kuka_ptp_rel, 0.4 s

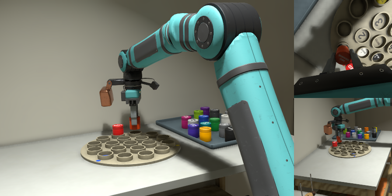R joints -2 21 82 0 77 -61, 868 22 68, 0 0 -100, -89 46 0, 40. Camera -281 459 362, 91 -39 -17, -40 -92 -5

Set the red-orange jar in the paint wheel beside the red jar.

PTP_REL {A1 0.02, A2 0.30, A3 1.45, A4 0.00, A5 -1.77, A6 -0.02}
GRIP(34.0)
